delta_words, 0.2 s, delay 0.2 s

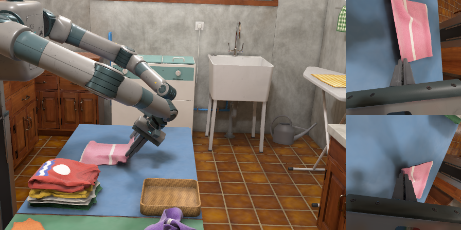R -157 646 1517, -58 80 18, -81 -58 0, 3. L -162 647 1725, -58 80 -18, -81 -59 0, 3. Base. Camera 1476, 1 30 95, 100 -3 0

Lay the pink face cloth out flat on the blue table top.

R right 28 down 24 tipleft 1 close 3 L right 28 down 24 tipleft 1 close 3 B500500500
